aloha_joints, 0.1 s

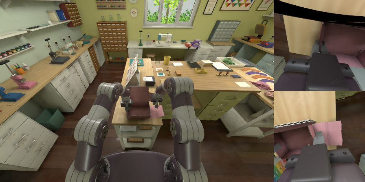R joints -2 45 2 97 9 22 -5, 552 -159 96, 25 7 -97, 0 -100 -7, 0. L joints -12 44 20 78 0 38 14, 512 90 51, 1 0 -100, 2 -100 0, 10. Torso joints 771. Base. Camera 21 0 769, 72 0 -70, 0 -100 0
[-0.218, 0.763, 0.355, 1.357, -0.009, 0.662, 0.249, 0.10, -0.036, 0.783, 0.028, 1.699, 0.151, 0.386, -0.087, 0.00, 0.771, 0.000, 0.000, 0.000]

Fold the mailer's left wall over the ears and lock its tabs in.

[-0.217, 0.789, 0.362, 1.347, -0.004, 0.649, 0.243, 0.09, 0.131, 0.818, 0.039, 1.649, 0.345, 0.507, -0.432, 0.00, 0.769, 0.000, 0.000, 0.000]
